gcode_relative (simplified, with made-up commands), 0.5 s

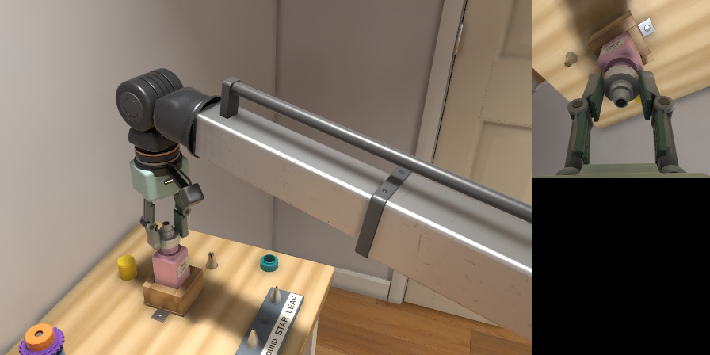R 917 -176 960, 0 0 -100, 45 89 0, 37. Base. Camera 533 348 1449, 33 -79 -52, -92 -39 1

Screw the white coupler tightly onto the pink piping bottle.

G91 G1 X-0.1 Y0.0 Z-4.4 A0.0 B0.0 C0.0 S32.0
